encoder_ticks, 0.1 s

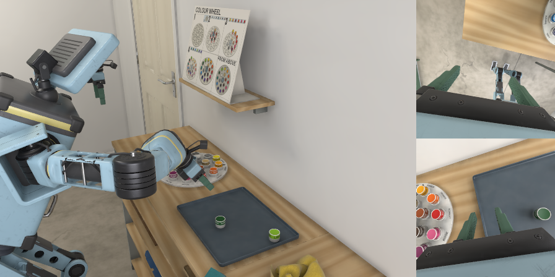R joints 132 58 -109 120 -124 66 75, 564 -275 83, 59 -3 -81, -5 -100 0, 42. L joints 154 74 -89 124 -61 112 -124, 348 346 264, 0 0 -100, 0 -100 0, 110. Torso joints 365. Base. Camera 100 -1290 717, 39 83 -39, 90 -44 -4
3554,2708,804,3417,633,2798,2901,42,3805,2891,1037,3464,1349,3321,638,110,365,0,0,2048

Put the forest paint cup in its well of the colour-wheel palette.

3565,2796,789,3425,631,2777,2845,42,3805,2891,1037,3465,1349,3321,638,110,365,0,0,2048
